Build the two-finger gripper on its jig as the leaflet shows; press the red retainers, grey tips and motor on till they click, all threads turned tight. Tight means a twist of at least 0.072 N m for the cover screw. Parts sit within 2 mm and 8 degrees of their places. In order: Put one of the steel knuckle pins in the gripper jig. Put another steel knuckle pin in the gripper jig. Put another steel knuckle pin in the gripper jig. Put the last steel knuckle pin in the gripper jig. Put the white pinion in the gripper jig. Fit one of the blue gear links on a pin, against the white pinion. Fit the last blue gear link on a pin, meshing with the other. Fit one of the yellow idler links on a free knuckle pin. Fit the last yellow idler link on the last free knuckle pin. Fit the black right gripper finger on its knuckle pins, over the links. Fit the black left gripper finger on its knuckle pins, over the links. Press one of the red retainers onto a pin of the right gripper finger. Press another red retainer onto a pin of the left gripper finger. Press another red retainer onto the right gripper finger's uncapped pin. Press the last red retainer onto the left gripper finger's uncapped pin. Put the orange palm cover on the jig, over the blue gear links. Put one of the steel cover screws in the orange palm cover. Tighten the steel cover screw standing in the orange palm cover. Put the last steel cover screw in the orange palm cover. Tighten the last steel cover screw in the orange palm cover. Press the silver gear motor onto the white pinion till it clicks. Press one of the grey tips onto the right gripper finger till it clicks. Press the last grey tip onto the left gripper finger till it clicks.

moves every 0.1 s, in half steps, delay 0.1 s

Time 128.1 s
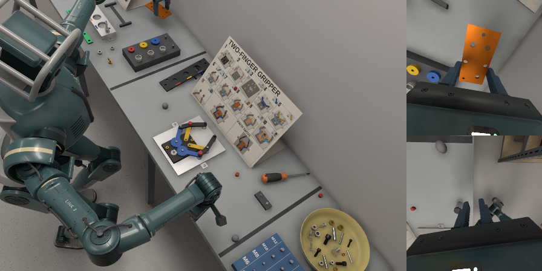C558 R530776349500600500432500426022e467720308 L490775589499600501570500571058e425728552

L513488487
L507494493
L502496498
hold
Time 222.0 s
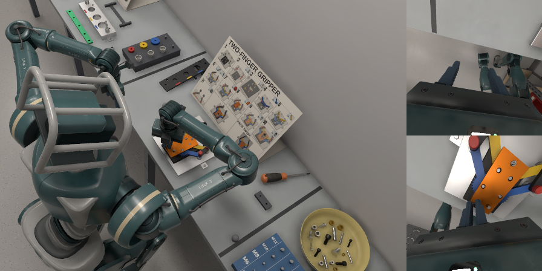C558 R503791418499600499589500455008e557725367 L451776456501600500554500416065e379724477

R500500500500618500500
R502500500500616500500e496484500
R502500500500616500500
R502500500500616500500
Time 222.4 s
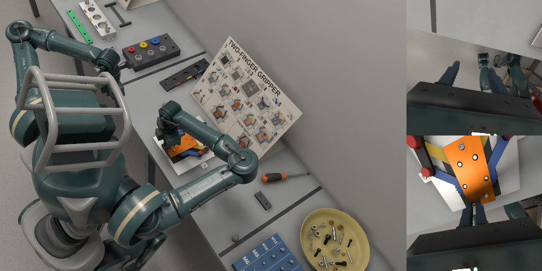C558 R503791418499600500521500402008e556722367 L451777456501600500554500416065e379724477

R502500500500616500500
R502500500498616500500
R502500500498616500500e496484500
R502500498500618500500
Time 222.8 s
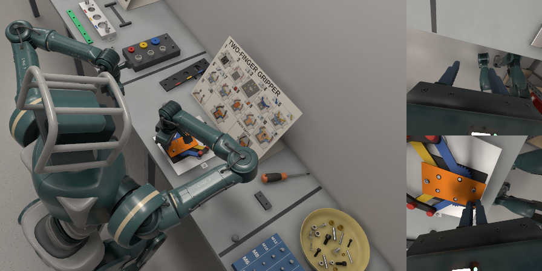C558 R503791418499600499438499422008e556720367 L451776456501600500554500416065e379724477

R502500498500618498500
R502500498498616498500
R502500498498616500500e494482503
R500500498500616500500
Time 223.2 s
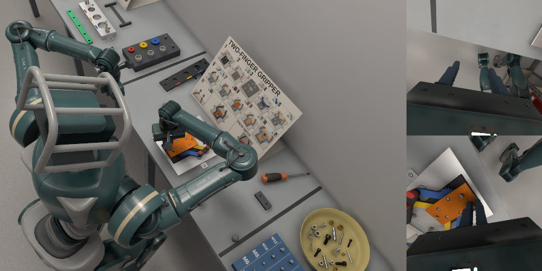C558 R503791418500600500400500500008e555717367 L451776456501600500554500416065e379724477

R500500498500616500500
R500498498498616500500
R500498498498616500500e490478503
R500498498498616500500
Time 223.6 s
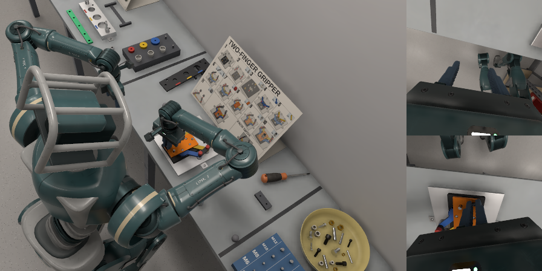C558 R503791418500600499437500577008e554714367 L451777456501600500554500416065e379724477

R500498498498616500500
R500498498498616500500
R500498498500616498500
R498498498500608498506
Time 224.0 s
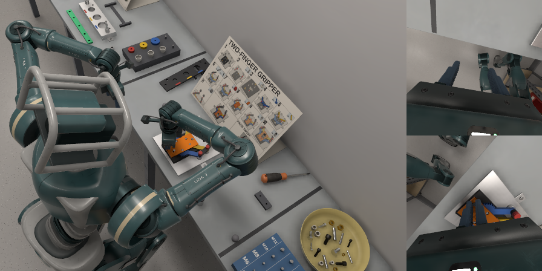C558 R503791418500600499520501598008e552710367 L451776456501600500554500416065e379724477

R498498498498568500500
hold
R502500502500504500500
hold
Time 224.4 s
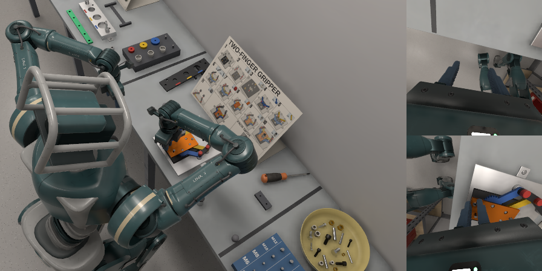C558 R503790418500600498548501588014e551709368 L451776456501600500554500416065e379724477

R500500500
hold
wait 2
R500500500500450500500e502502500
R500500500500400500500
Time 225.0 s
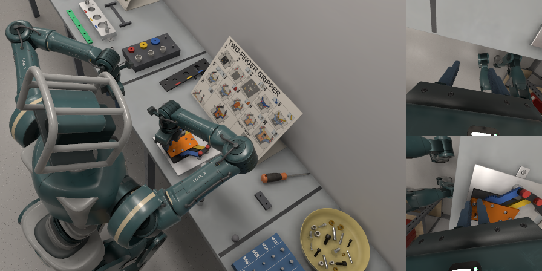C558 R503790418500600499534501594014e551709368 L451776456501600500554500416065e379724477

R500500500500384500500
R500502500500384500500
R500500500500384500500
R500500500500384500500
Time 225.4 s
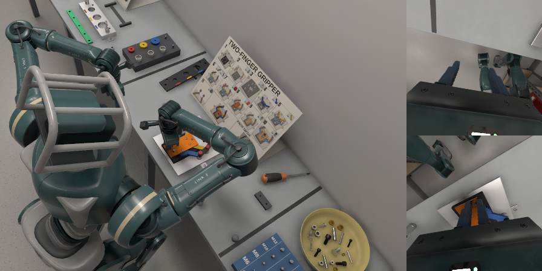C558 R503790418500600499440501580014e553714367 L451776456501600500554500416065e379724477

R500500500500384500500e506512497
R500500500500384500500
R500500500500382500500
R500500500500382500500
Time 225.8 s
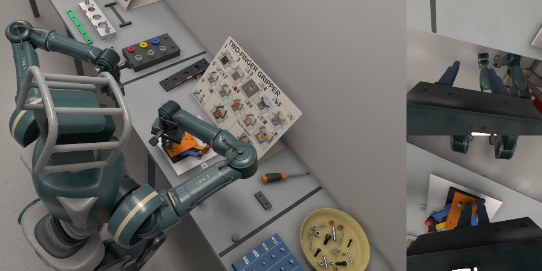C558 R503790418500600499401500515014e555717367 L451776456501600500554500416065e379724477

R500500500500384500500
R500500500500384500500e504508498
R500500500500384500500
R500500500500384500500
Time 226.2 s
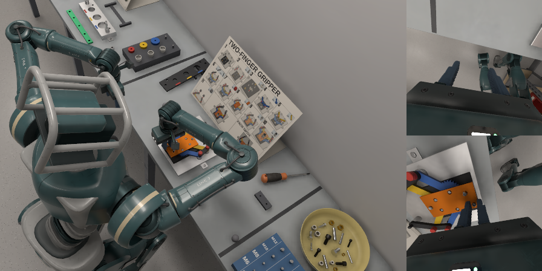C558 R503790418500600499426500433014e556720367 L451776456501600500554500416065e379724477

R500502500500384502500
R500500500500382502500e504512498
R500500500500382500500
R500500500500384500500
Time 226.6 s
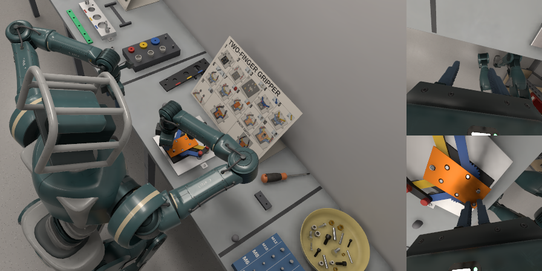C558 R503790418499600499506499400014e556723366 L451776456501600500554500416065e379724477

R500500500500384500500
R500500500502384500500e500504500
R500500500500384500500
R500500500500384500500
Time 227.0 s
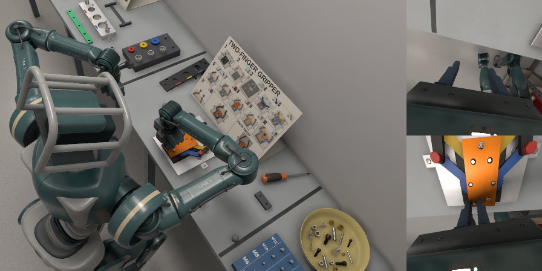C558 R503790418499600499581500442014e557725366 L451776456501600500554500416065e379724477

R500500500500382500500
R500500500500382500500
R500500500500384500500e498500502
R500500500500392500494
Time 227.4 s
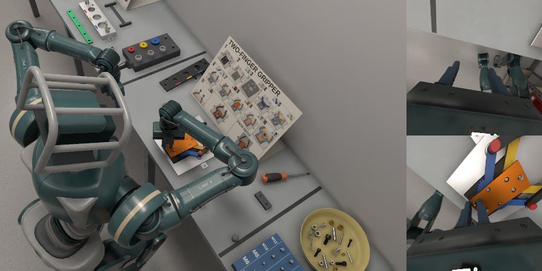C558 R503791418499600498596501526014e557727367 L451776456501600500554500416065e379724477

R500500500500432500500
hold
hold
R500500500500508500500
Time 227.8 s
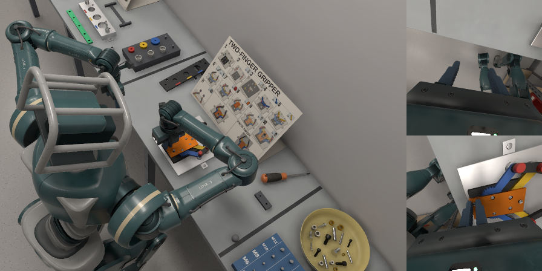C558 R503790418499600498584501554009e557727367 L451776456501600500554500416065e379724477

R500500500500548500497
R500500500500594500500
R500500500500614500500
R500500500500616500500e498488500
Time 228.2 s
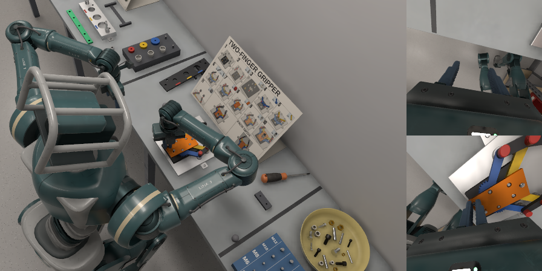C558 R503790418499600499600501498008e557726367 L451776456501600500554500416065e379724477

R500500500500616500500
R500500500500616500500
R500500500500616500500
R502500500500618500500e496486500
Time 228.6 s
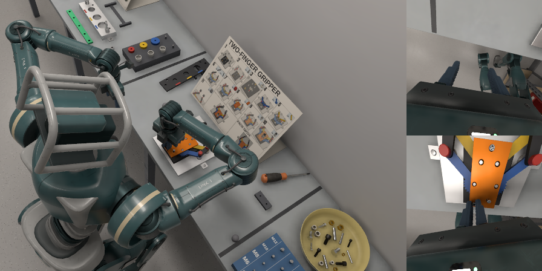C558 R503791418499600499562500422008e557725366 L451777456501600500554500416065e379724477

R502500500500618500500
R502500500498616500500
R502500500498616500500
R502500500500616500500e496484500
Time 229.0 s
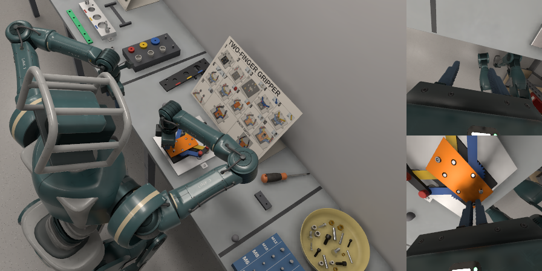C558 R502791418499600499478499402008e556722367 L451776456501600500554500416065e379724477

R502500500500616498500
R502500498498616498500
R502500498500618500500
R502500498500618500500
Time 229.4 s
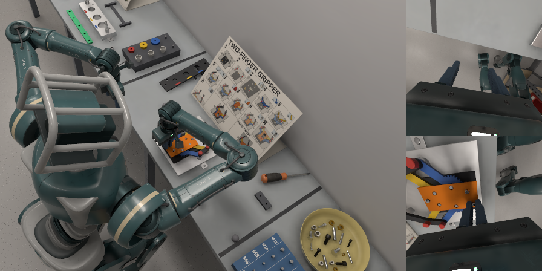C558 R503791418499600500410500456008e555719367 L451776456501600500554500416065e379724477

R502500498498616500500e494482503
R502500498498616500500
R500500498498616500500
R500500498498616500500
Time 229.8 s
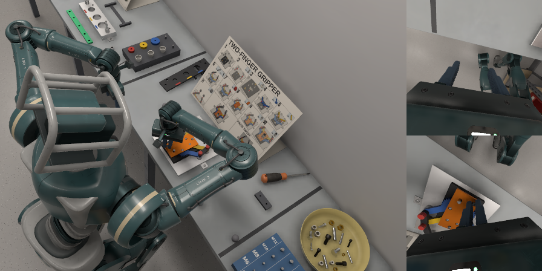C558 R503791418500600500409500542008e555716367 L451777456501600500554500416065e379724477

R500500498498616500500e490478503
R500500498498616498500
R500500498498616498500
R500500498500616500500
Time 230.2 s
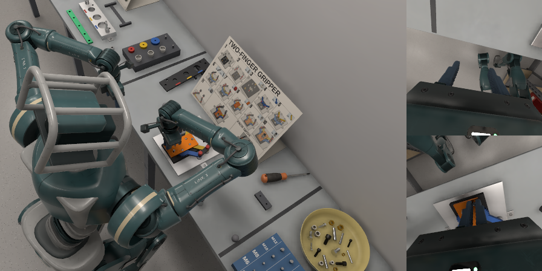C558 R503791418500600499475501597008e553712367 L451776456501600500554500416065e379724477

R498500498500616500500
R498500498500608500506
R498498498500568500500
R500498500500524500500
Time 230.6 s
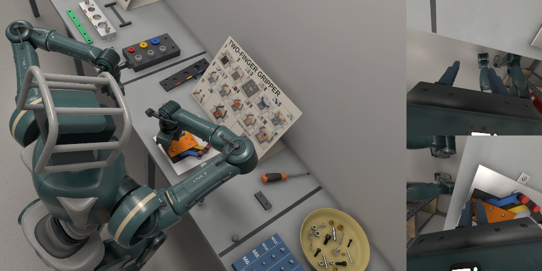C558 R503791418500600499546501589014e552709367 L451776456501600500554500416065e379724477

hold
hold
hold
R500500500500450500500
R500500500500402500500
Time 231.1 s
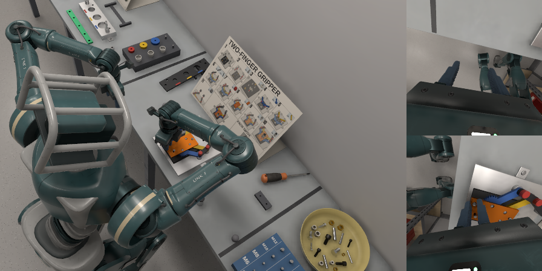C558 R503790418500600499543501590014e552710367 L451776456501600500554500416065e379724477

R500500500500386500500e506514499
R500500500500384500500
R500500500500382500500
R500502500500382500500
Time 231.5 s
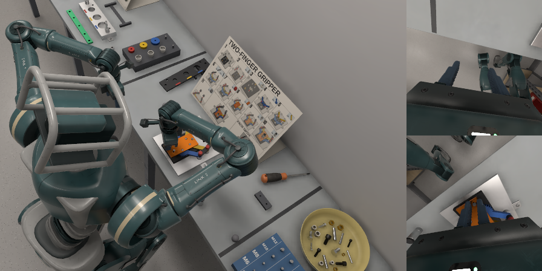C558 R503790418500600499459501591014e554714367 L451776456501600500554500416065e379724477

R500500500500384500500
R500500500500384500500e506512497
R500500500500384500500
R500500500500384500500
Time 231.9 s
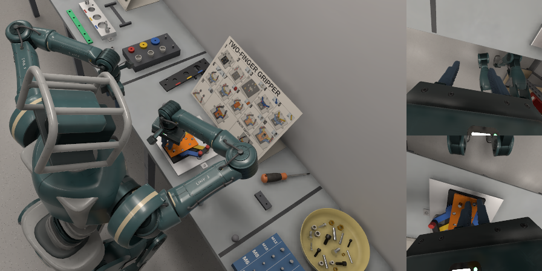C558 R503791418500600499403500525014e555717367 L451776456501600500554500416065e379724477

R500500500502384500500
R500500500502382500500
R500500500500382500500e502508500
R500500500500384500500
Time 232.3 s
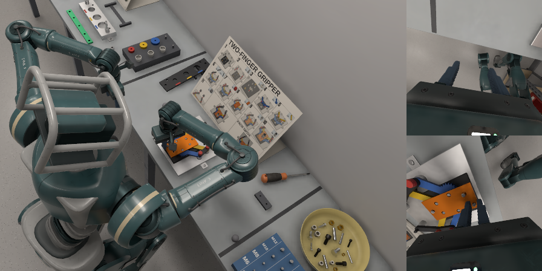C558 R503790418500600500420500440014e556720366 L451776456501600500554500416065e379724477

R500500500500384500500
R500502500500384500500
R500500500500384500500
R500500500500384500500e500504500
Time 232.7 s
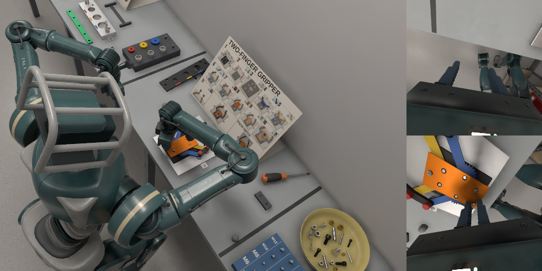C558 R503791418499600500495499400014e557723366 L451776456501600500554500416065e379724477

R500500500500384500500
R500500500500382500500
R500500500500382500500
R500500500500384500500
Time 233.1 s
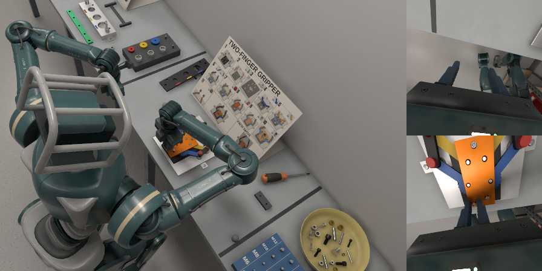C558 R503791418499600499575500434014e557725366 L451776456501600500554500416065e379724477

R500500500500384500500e500506502
R500500500500384500500
R500500500500384500500
R500500500500392500494
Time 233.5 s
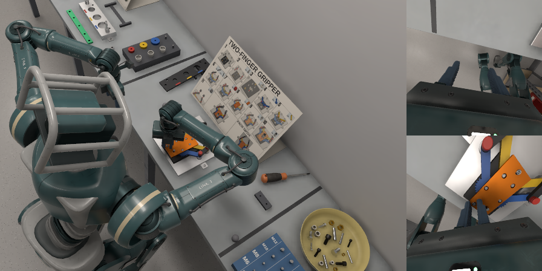C558 R503790418499600498599501516014e557727367 L451776456501600500554500416065e379724477

R500500500500432500500
hold
hold
R500500500500508500500
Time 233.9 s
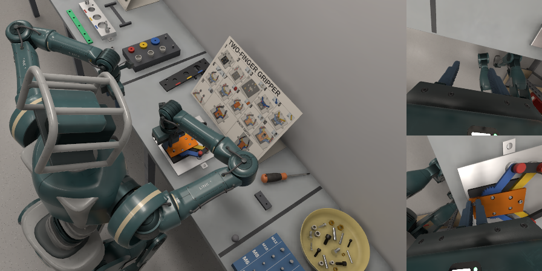C558 R503790418499600498584502554009e557728367 L451776456501600500554500416065e379724477

R500500500500548500497e498488500
R500500500500594500500
R500500500500614500500
R500500500500616500500
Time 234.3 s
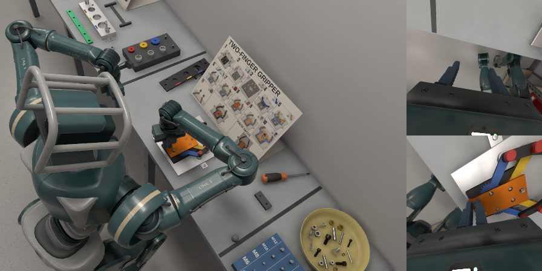C558 R503790418499600498600501510008e557726367 L451776456501600500554500416065e379724477

R500500500500616500500
R500500500500616500500e498490500
R500500500500618500500
R502500500500618500500
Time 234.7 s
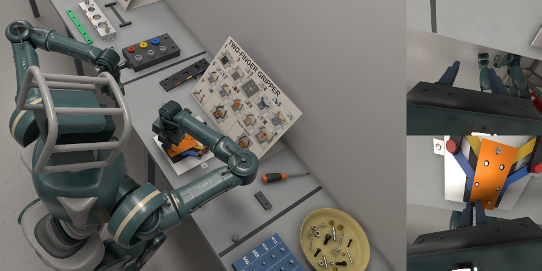C558 R503791418499600499571500429008e557725367 L451776456501600500554500416065e379724477

R502500500500616500500e498484498
R502500500500616500500
R502500500498616500500
R502500500498616500500
